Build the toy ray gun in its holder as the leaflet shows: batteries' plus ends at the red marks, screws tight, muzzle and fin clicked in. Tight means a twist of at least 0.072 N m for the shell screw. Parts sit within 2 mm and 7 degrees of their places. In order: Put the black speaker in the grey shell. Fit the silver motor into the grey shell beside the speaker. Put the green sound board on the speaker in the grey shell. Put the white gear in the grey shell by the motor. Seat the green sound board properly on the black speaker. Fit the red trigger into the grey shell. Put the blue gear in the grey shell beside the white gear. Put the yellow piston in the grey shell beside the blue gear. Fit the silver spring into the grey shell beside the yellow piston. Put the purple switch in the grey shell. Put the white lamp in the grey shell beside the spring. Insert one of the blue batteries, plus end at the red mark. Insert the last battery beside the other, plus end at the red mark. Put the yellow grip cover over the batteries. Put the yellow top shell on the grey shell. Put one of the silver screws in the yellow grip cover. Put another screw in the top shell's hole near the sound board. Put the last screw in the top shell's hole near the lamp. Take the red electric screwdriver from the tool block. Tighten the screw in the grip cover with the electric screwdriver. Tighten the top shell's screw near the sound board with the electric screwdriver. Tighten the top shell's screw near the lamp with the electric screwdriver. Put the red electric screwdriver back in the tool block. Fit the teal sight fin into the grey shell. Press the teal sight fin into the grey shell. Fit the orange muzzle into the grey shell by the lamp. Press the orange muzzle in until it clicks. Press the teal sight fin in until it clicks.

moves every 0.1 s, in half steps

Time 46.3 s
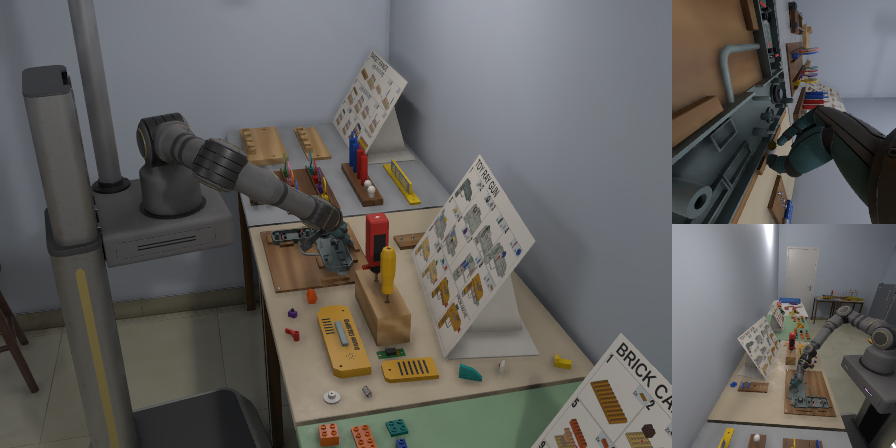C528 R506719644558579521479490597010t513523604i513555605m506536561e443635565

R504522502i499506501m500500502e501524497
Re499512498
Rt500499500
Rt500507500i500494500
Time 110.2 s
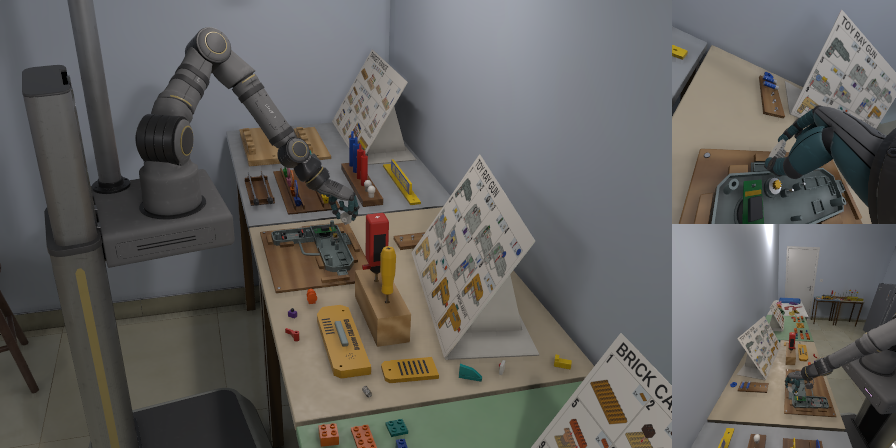C528 R505710658511599513593494464015t513519604i513558605m505537553e425606669

R537494530455454516500
R533498531452452504500
R531500532451452495500
R530500533449452489500
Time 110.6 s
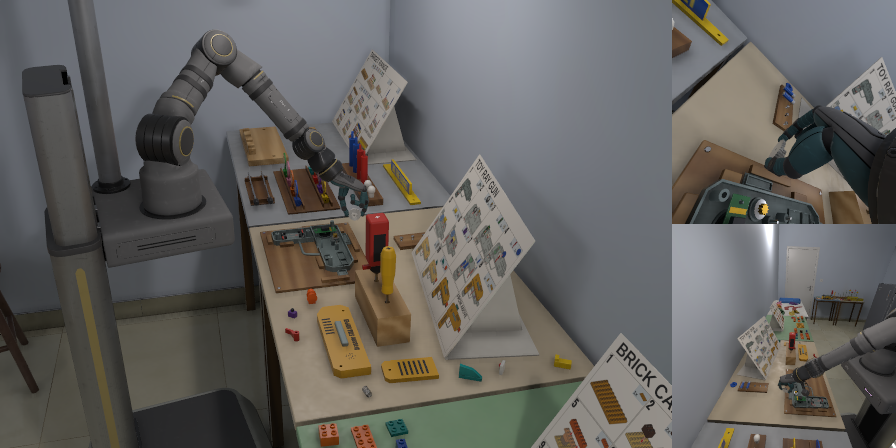C528 R511709662506599487599493492015t513519604i513558605m505537553e427609671

R530500533449452486500
R528502531449454486500
R528502531449452486500
R527504530448452487500
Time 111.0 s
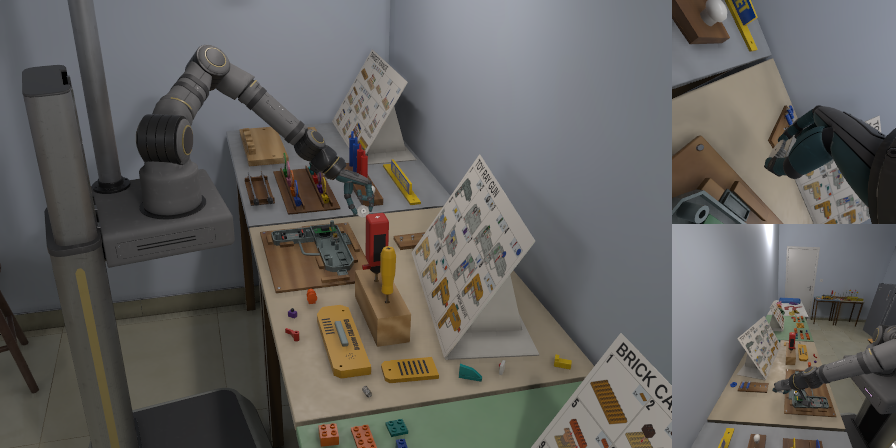C528 R516709667520590462597488522015t513519604i513558605m505537553e421620678

R526506528449452486500
R524510525449452486500
R521512524449452486500
R520520523452456486500
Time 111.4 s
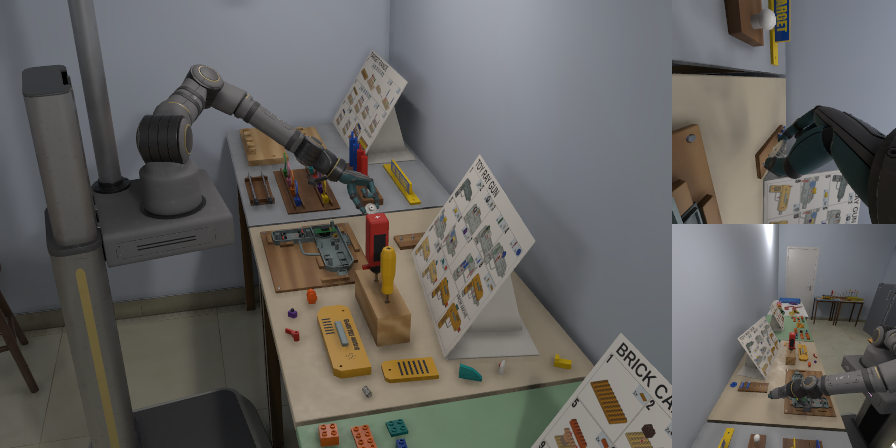C528 R521710671539574445586493551015t513519604i513558605m505537553e415633682

R521528520458462487500
R517548515473474492500
R515560512485486496500
R511550505
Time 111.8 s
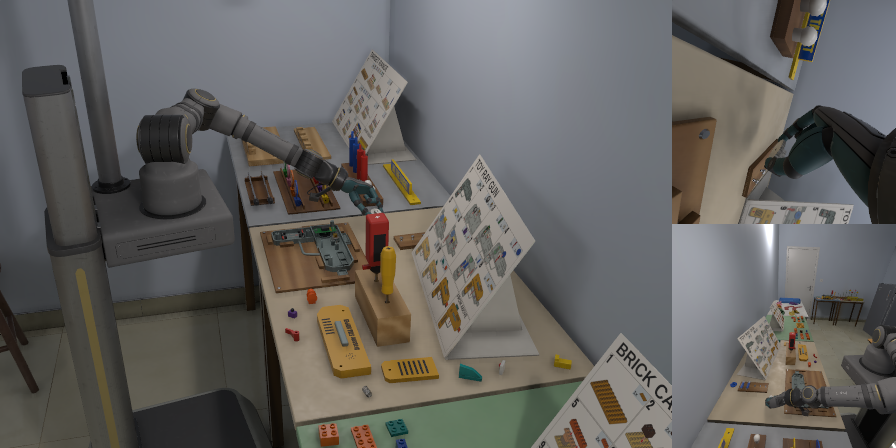C528 R524715674552561440576499565015t513519604i513558605m505537553e413648683

R506528501
R502510499
hold
hold
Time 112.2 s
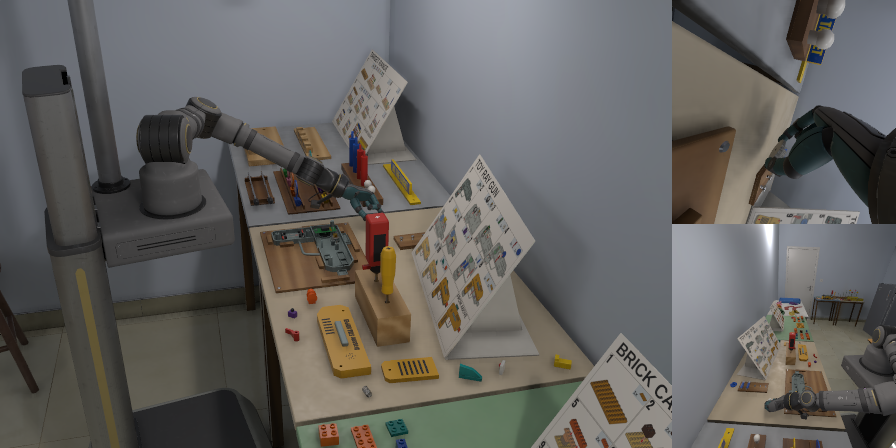C528 R525720674553560440575500566015t513519604i513558605m505537553e413652682

hold
R502510499
R502520499
R501524497
R501520497t501507499i501493499
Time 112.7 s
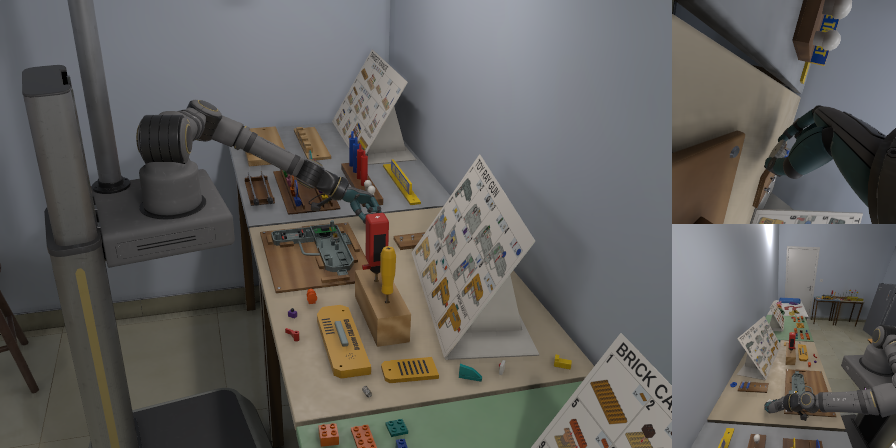C528 R525723674553560440575500566015t513519604i513558605m505537553e413654682

Rt500502500i500498500
Rt500499500i500501500
Rt500499500i500501500
R502500499t500498500i500502500
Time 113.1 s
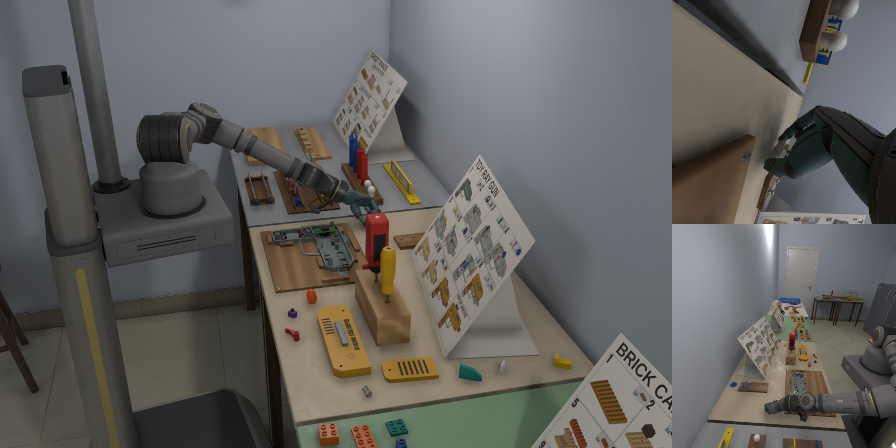C528 R525724674553560440575500566018t513518605i513559606m505537553e413655682

Rt500498500i500502500
Rt500494500i500506500m500500501
Rt500493500i500508500m500499505
Rm500500505
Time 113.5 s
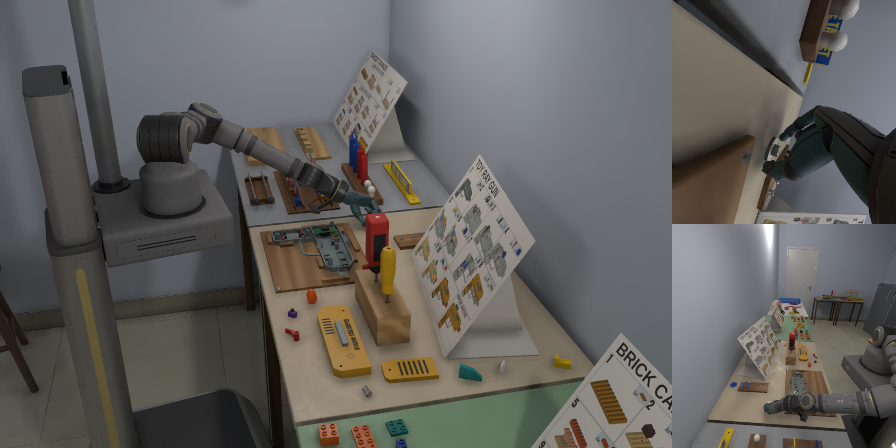C528 R525724674553560440575500566025t513513605i513565606m505537554e414655682

Rm500500505
Rm500500505
hold
Rm500500503
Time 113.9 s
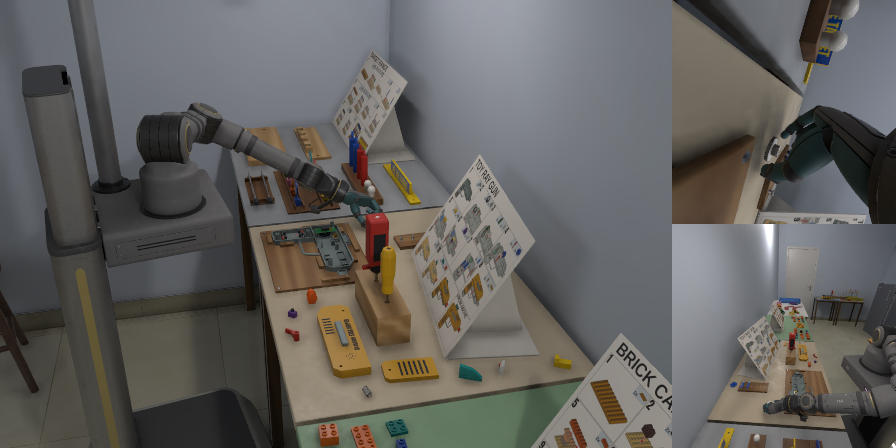C528 R525724674553560440575500566029t513510605i513568606m505536561e414655682

R502490499
R501480497
R501466497
R499458498
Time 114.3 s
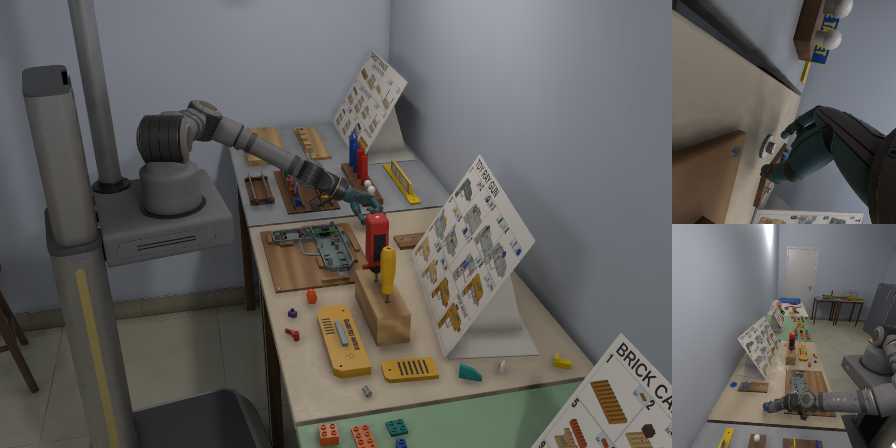C528 R525722674553560440575500566030t513510605i513568606m505537562e413653682

R500450500
R502450499
R501462497500500500500
hold
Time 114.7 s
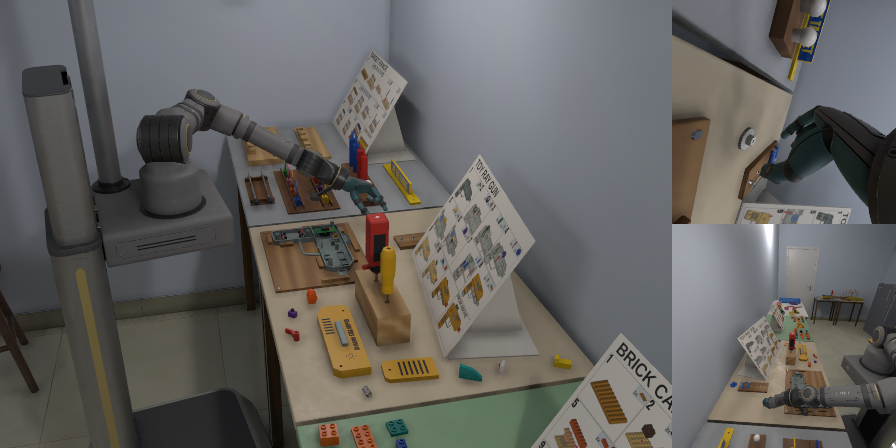C528 R525714674553560440575500566030t513510605i513568606m505537562e413646683

R501492497
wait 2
R502500499
Rt500499500i500501500
Rt500495501i500506501
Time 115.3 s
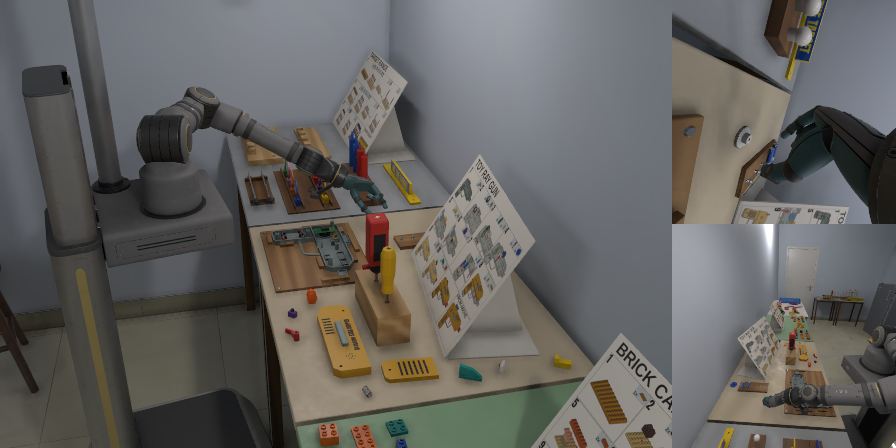C528 R525713674553560440575500566030t513510605i513569606m505537562e413645683

Rt500488501i500514500
Rt500483499i500518498
Rt500484498i501514498
hold
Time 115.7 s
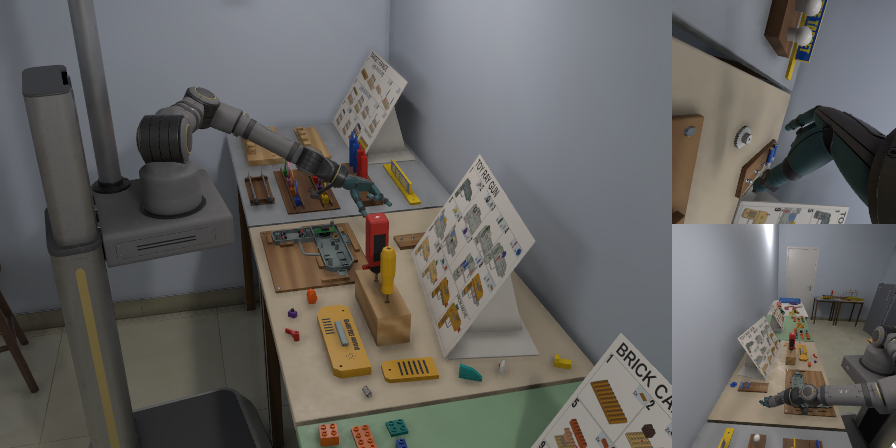C528 R525713674553560440575500566057t513492604i513588604m505537562e413646683

Ri500503499
hold
hold
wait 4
R503484498507506503500t500508501i500497501
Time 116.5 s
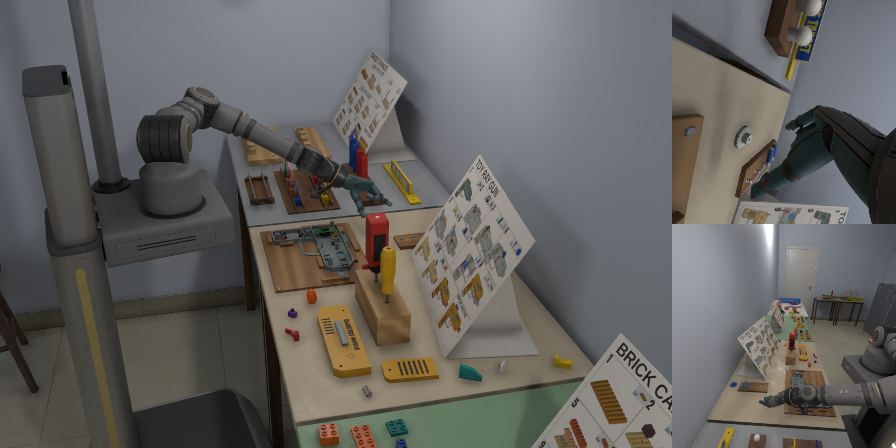C528 R525713674553560440575500566060t513489603i513587604m505537562e413646683

R504472495513512508500t500511499i500492498
R506472494524524515500t500514493i500488493
R507482493535534523500t500513488i500489489
R509488492541540525500t500510488i500490488
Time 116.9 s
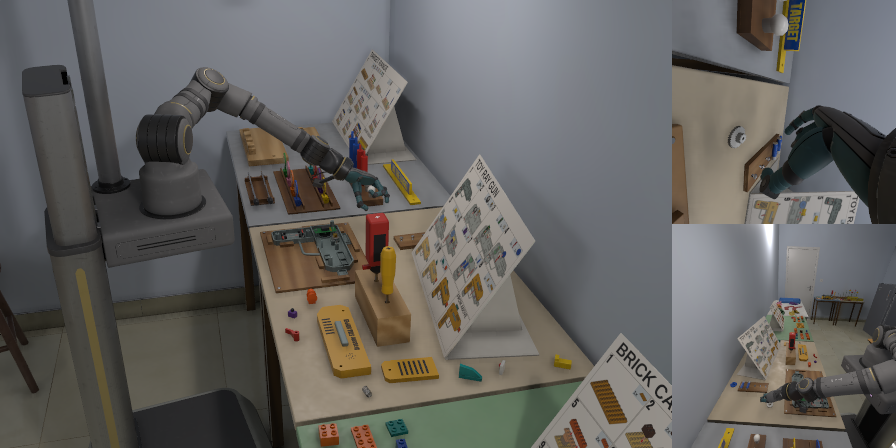C528 R525710673539573443584498555035t513507596i513573597m505537562e419633682

R510490491545542527500t500506495i500495496
R510490491548542525500m500500499
R508492490549542522500t500500499i500500498m500500501e577424436
R508492490550542517500t500503498i500498497
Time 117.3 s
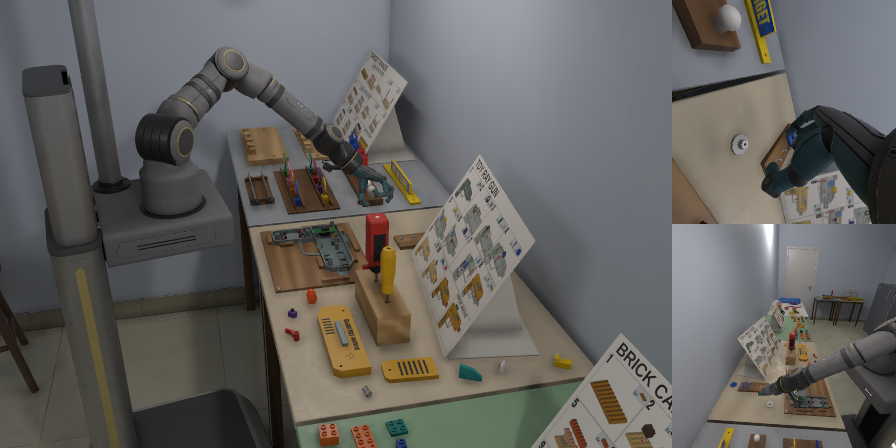C528 R526710672515590459595498532030t513510592i513568593m505537562e433618673

R507494488552544513500m500500501
R507496488553544510500t500500499i500502500
R505498487552544509500t500503499i501496499m500500499
R504508488546538508500t500501500i500498500
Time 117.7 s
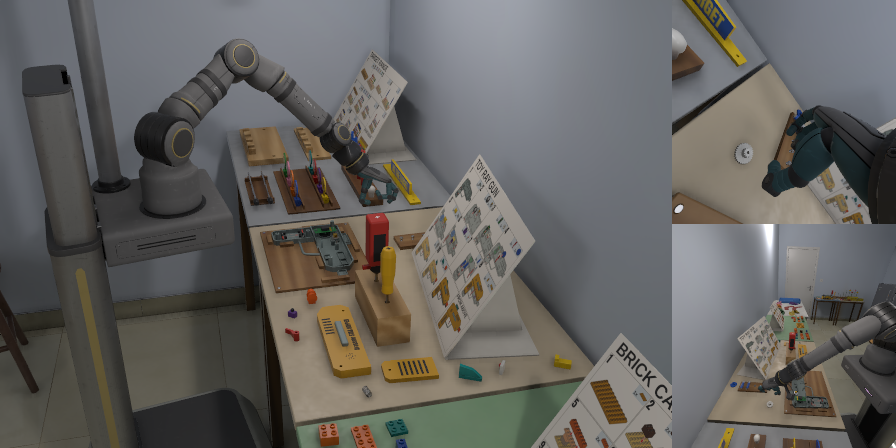C528 R526709671503599486600498506026t513513591i513567591m505537562e441611664

R504520488541532506500t500502499i500497499
R503542491527522504500t500499500
R501556494t500499500
R501548497i500501500
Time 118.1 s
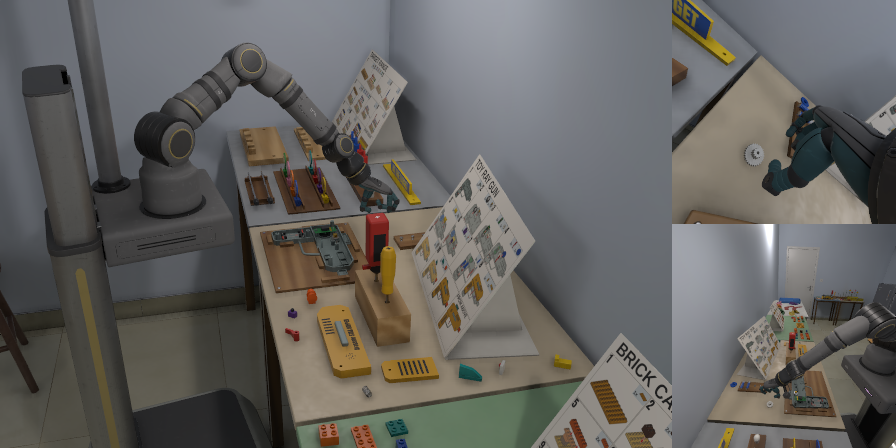C528 R526715671500600500600500494025t513513590i513565591m505537562e445613661

hold
hold
hold
hold
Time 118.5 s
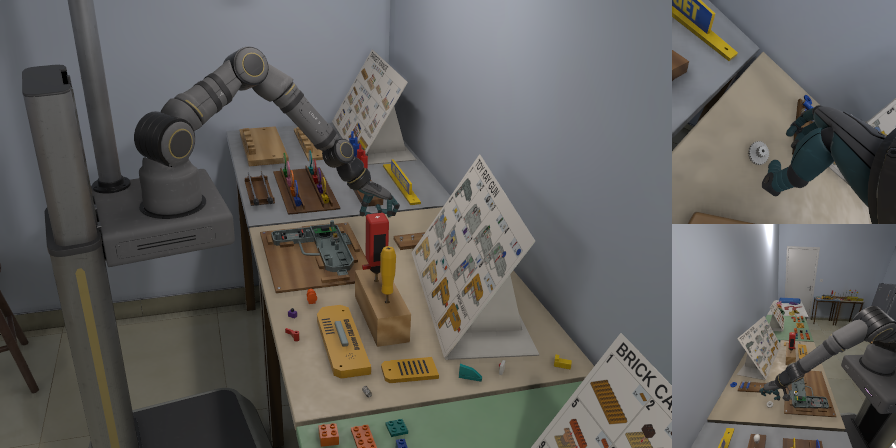C528 R526718671500600500600500494026t513513591i513566591m505537562e446615662

R497522507
R496542512
R496552512
R497546507
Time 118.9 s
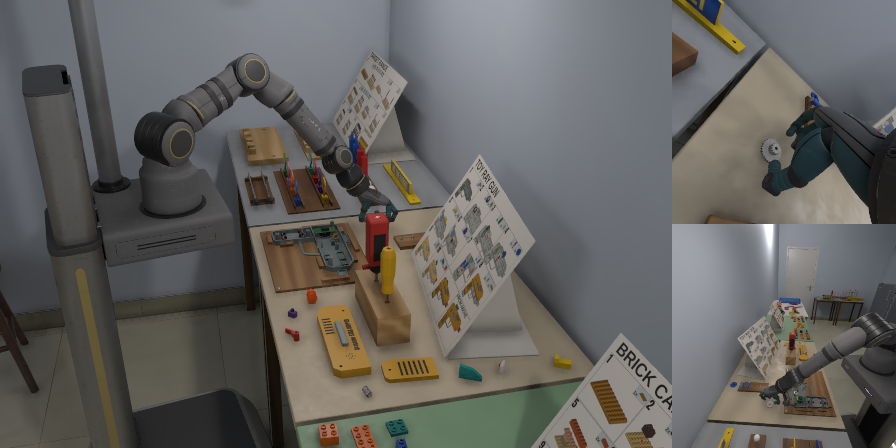C528 R526725672500600500600500494026t513513591i513566591m505537562e446620664

R498530501
hold
R500504500
Rt500503500i500497500
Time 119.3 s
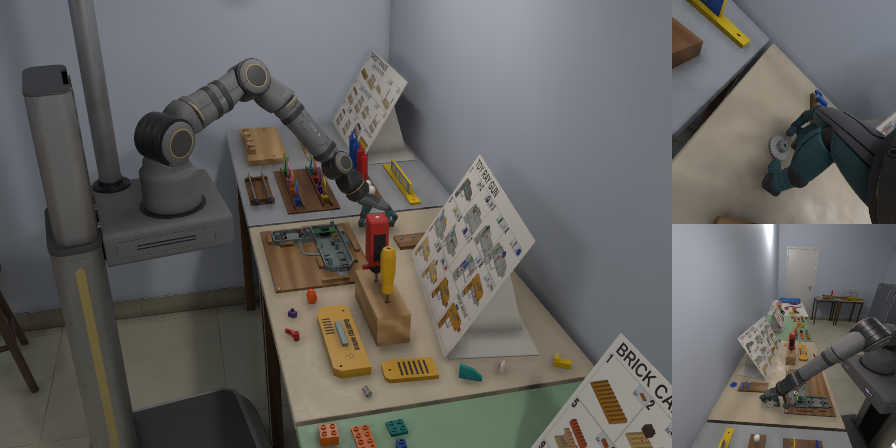C528 R526728673500600500600500494026t513513591i513566591m505537562e447623665

Rt500505500i500495501
hold
Ri501495500
Ri501495500
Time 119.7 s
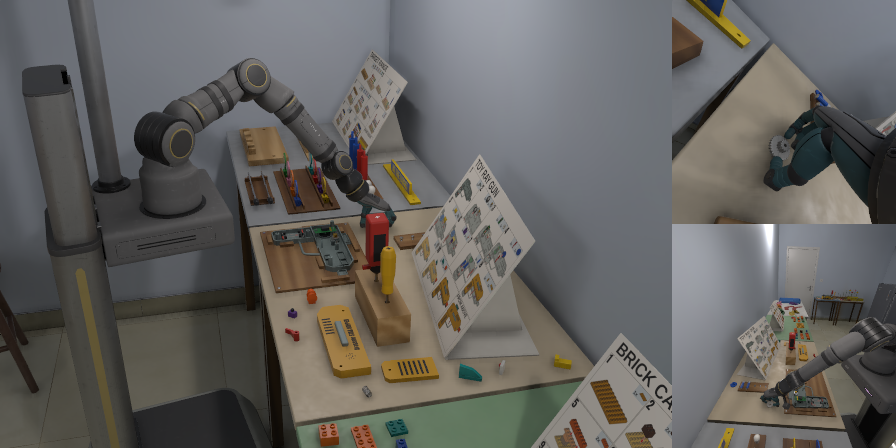C528 R526728673500600500600500494018t513517591i514560592m505537562e447623665

Rt501501500i501495500
Rt501502500i501495500
Rt501503500i501495500
Rt500501499i500498499
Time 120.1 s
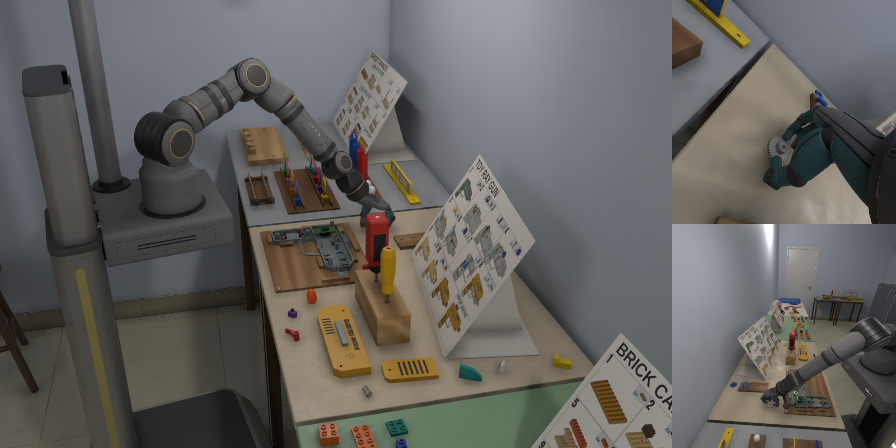C528 R526727673500600500600500494016t514518591i515556592m505537562e447623665

Rt500504498i500497498m500500498
R500498500m500500497
R500480500t500505498i501494498
R498460497t500505499i501493498m500500497
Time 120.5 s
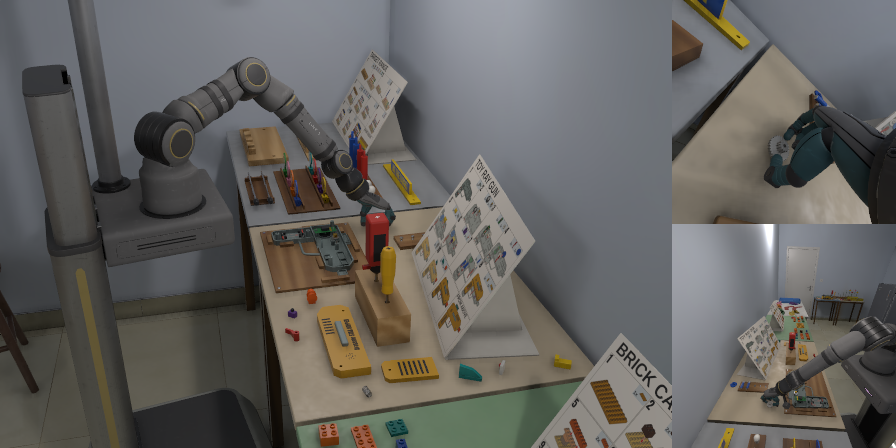C528 R526726673500600500600500494015t514519591i514558592m505537559e446622665

R485444486t500505498i502491497
R471438471
R450438454t500506497m500500497
R434442438501500502500
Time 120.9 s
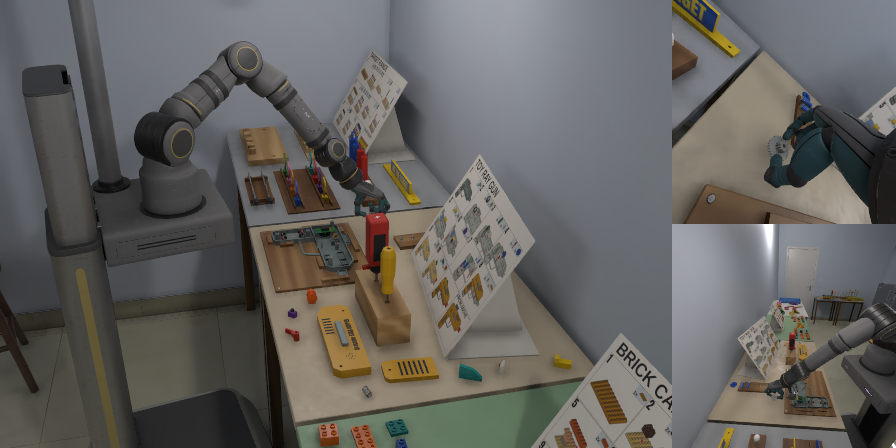C528 R520716668501600500600499494015t514519591i515558592m505537556e443612664

R420454428
R414470423t500506498m500500498
R410494421
R413516421
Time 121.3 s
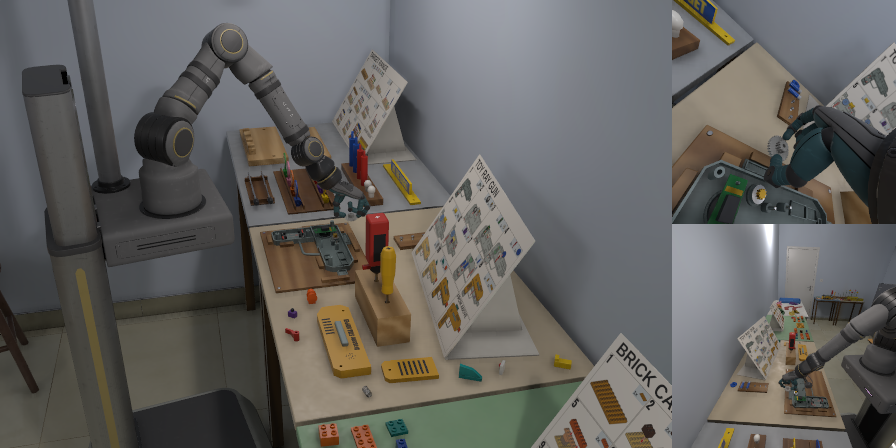C528 R506712656500600501600500494015t514519591i515558592m505537554e435602661

R424526431m500501499e480502513
R438526443e487510516
R461518464e493510512
Re499504506
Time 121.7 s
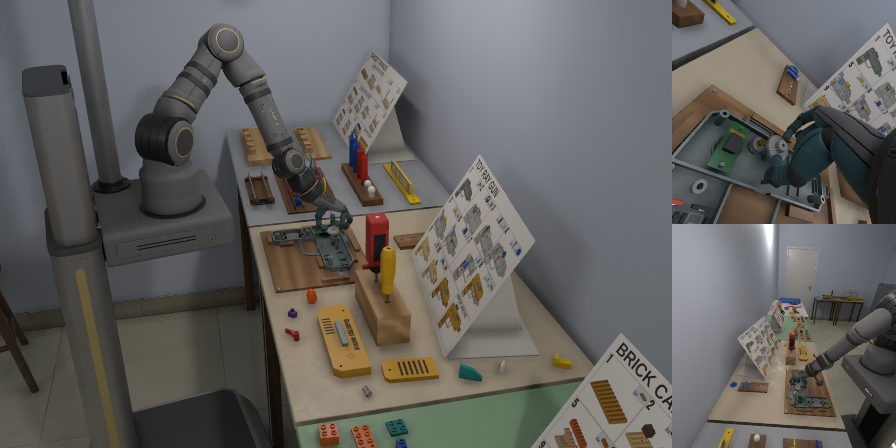C528 R496715647500600501600500494016t514519591i515557592m505538553e433602663

hold
hold
hold
R501506497498500501500
R501510494
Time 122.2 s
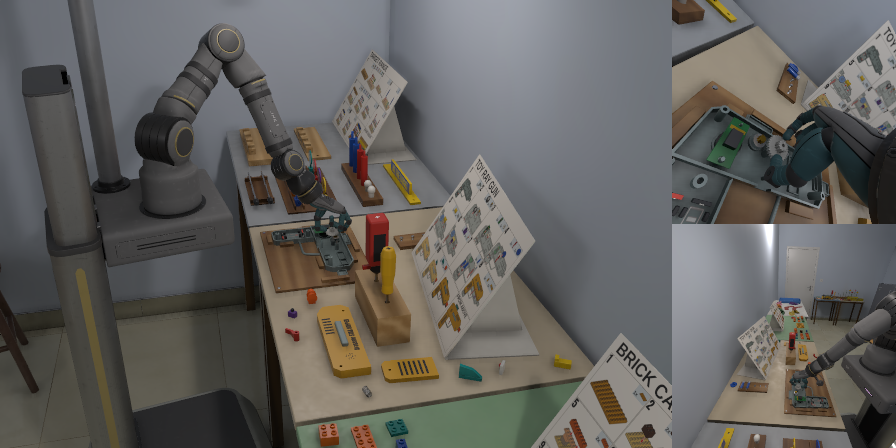C528 R496716646500600500600500494016t514519591i515557592m505538553e433602663

R501510494
R502506496
hold
hold
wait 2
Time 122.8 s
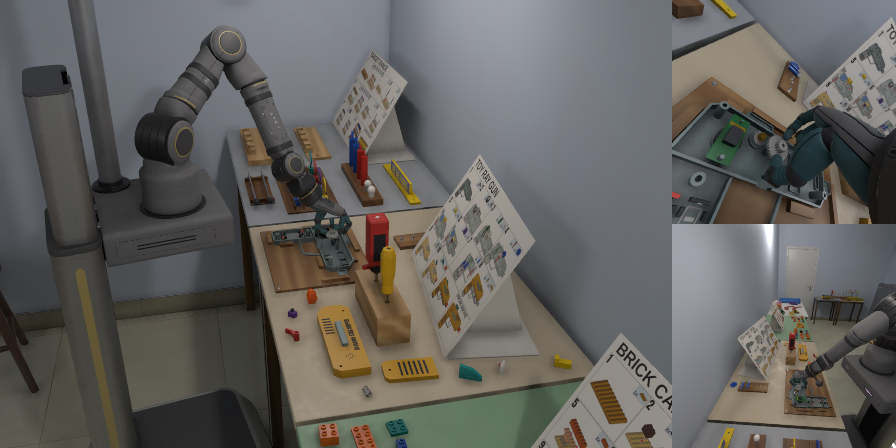C528 R496718646499600500600501494016t514519591i515557592m505538553e434604664

R503502501
R503506501
R503508501
R500506500
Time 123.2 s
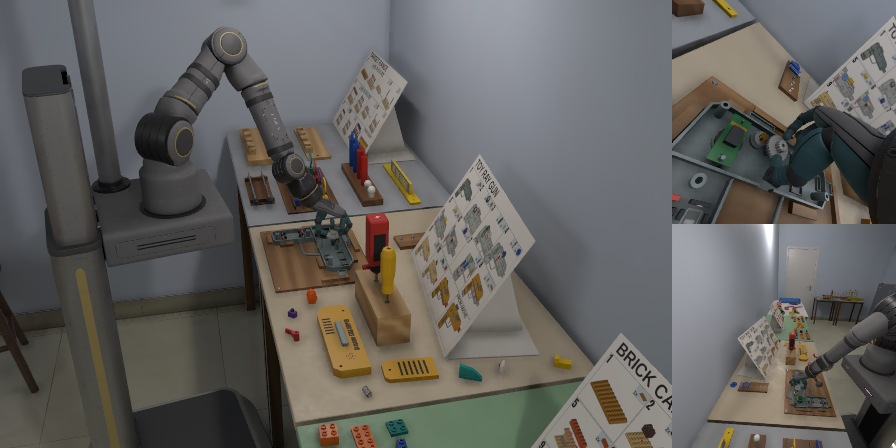C528 R496718646499600500600501494016t514519591i515557592m505538553e434604664

hold
hold
hold
R502510499
R501520497t500505498i501493497
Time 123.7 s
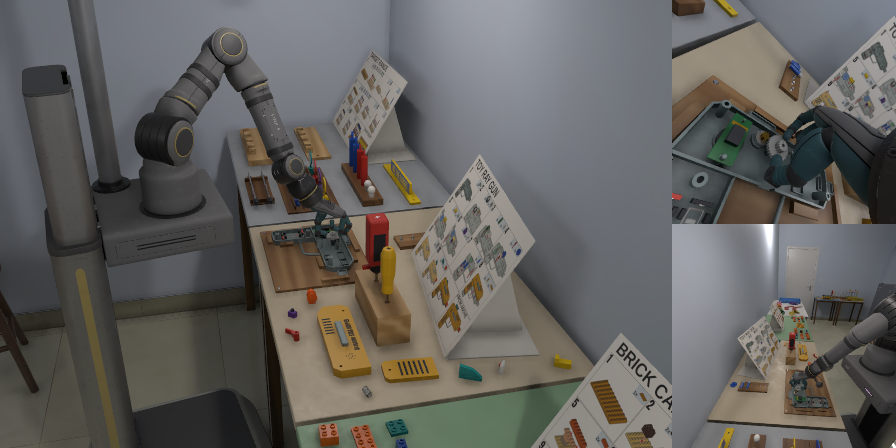C528 R496719646499600500600501494016t514519591i515557592m505538553e434605664

R501520497t500502499i500498499
Rt500499500i500501500
Rt500498500
Rt500497500i500502500
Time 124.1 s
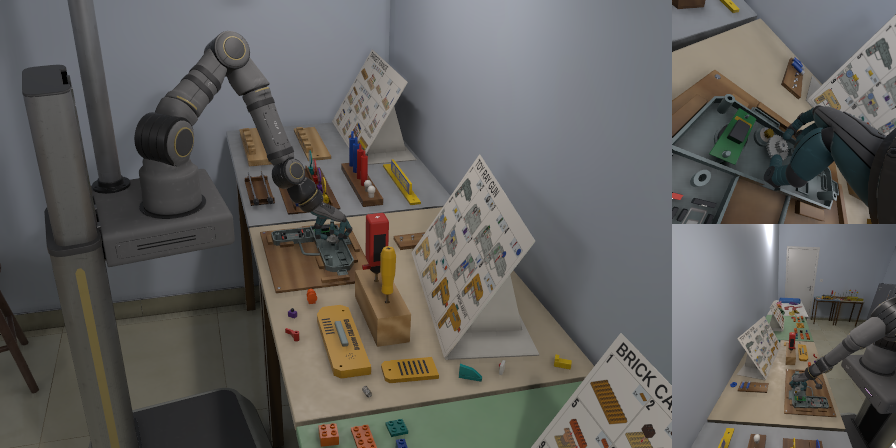C528 R496721646499600500600501494016t514519591i515558592m505538553e435607665

Rt500497500i500503500
Ri499505500m500500501
Rm500499505
R500496500i499502499m500500505
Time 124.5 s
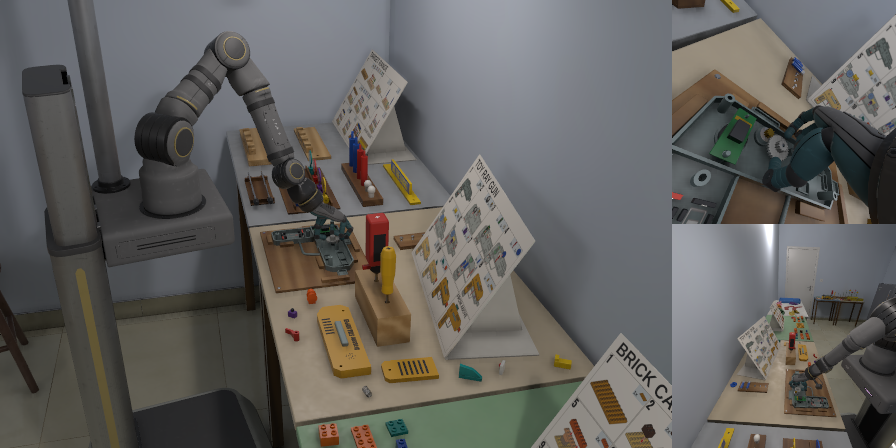C528 R496722646499600500600501494021t514516591i514562592m505537555e436607665

R500478500t499501499m500500505
R502458499m500500505
R503446493
R501446487
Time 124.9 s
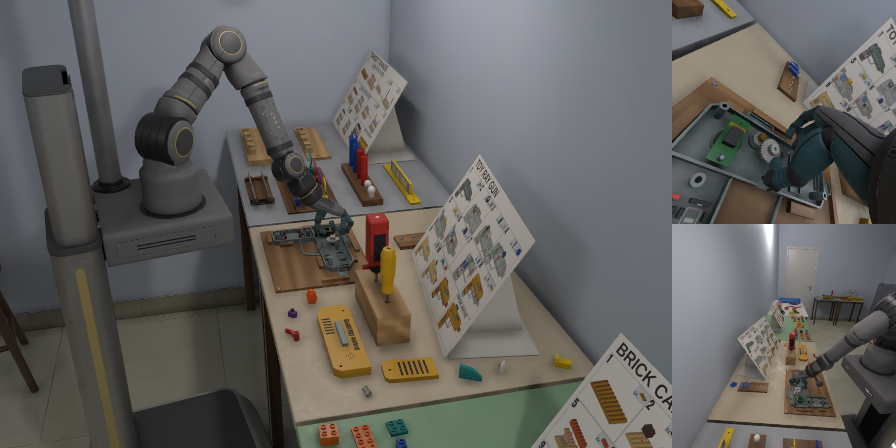C528 R496716646500600500600500494021t513516590i514563591m505537561e434602663

R500462490
R500480493m500500501
hold
hold
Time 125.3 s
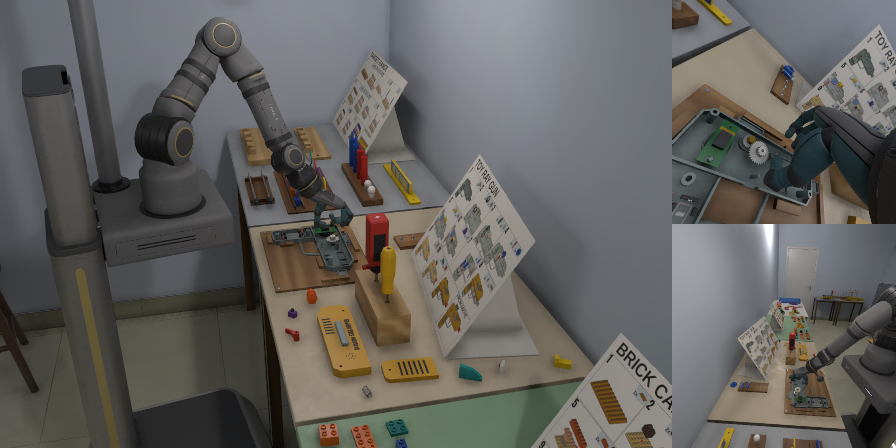C528 R496712645499600500600501494020t513517590i514563591m505537562e432598659

hold
Rt501499502i500501502
Rt501496507i500506508m499500509
Rt501486513i501516513m499510528
Rt500478512i503522511m499535540
Rt501478506i506519504m501547533
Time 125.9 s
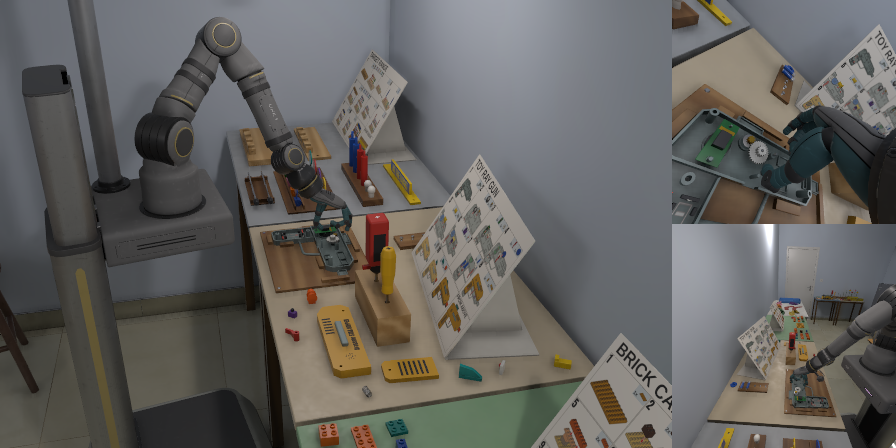C528 R496712645499600500600501494035t514509600i514574603m504539581e432598659

Rt499485501i503509500m501543516
Ri504503499m501525502
Rt498497499m500511499
hold
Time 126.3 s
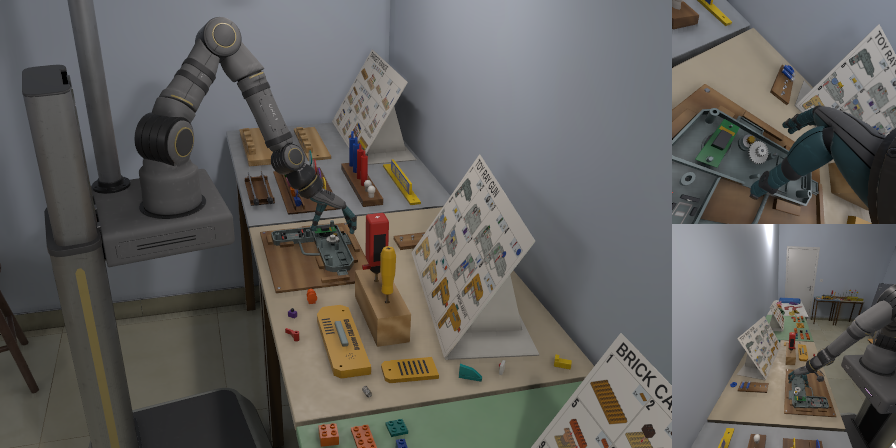C528 R496712645499600500600501494080t513490603i519587605m505588605e432598659

Rm500502500
hold
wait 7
R495498475500516500500t500510501i500496500m500495500
R490498449500534500500t500516501i500490500m500489500
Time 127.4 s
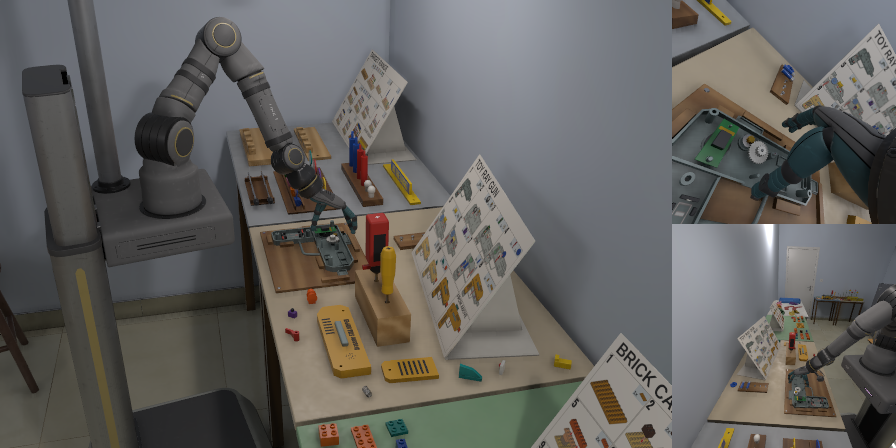C528 R496712644499600500600501492080t512491603i520586605m505589605e432598660

R485500424500552500500t500516501i500490500m500488500
R484500412500562500500t500514500m500488500
R482500401500566500500t500513500i500493499m500488500
R481500400500568500500t500512500i500489500m500488500
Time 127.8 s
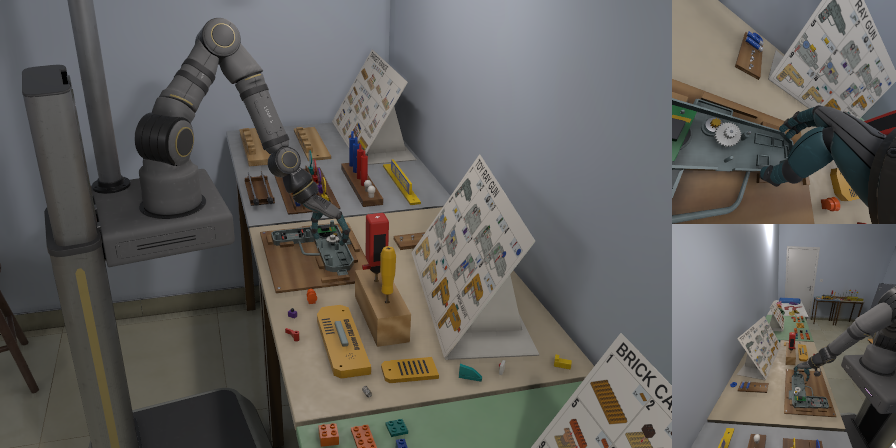C528 R493712630499600500592501461052t512510604i520575605m505574605e432599661

R481498400498568501500t500511500i500489500m500488500
R481498400498568501500t500509500i500488500m500488500
R481500400498568501500t500502500m500493500
R481500400500568500500t500502500i500494500m500495500
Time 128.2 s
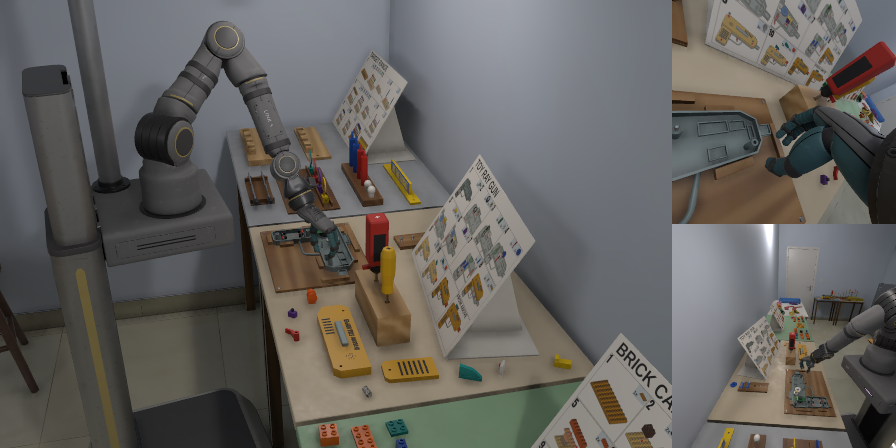C528 R490711616499600500573501432029t512520604i520562606m505561605e435601661

R481500400500568500500t500499500i500499500m500499500
R479500401500568500500t501504499i500498499m500497499
R479498401497568499500t500499500i500499500m501500500
R478498399497570499500t500503500i500497500m500498500
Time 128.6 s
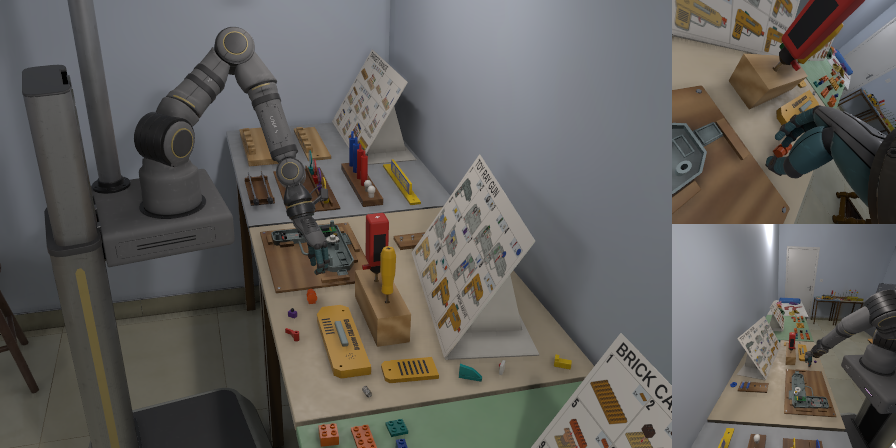C528 R486711597500600501537501407023t513522604i520558605m505557605e441605659

R481500400498568501500t500500501i500499500
R481500400500568500500t500502500
R481500400500568500500t500500501e558528454
R478498399498568501500t500501500
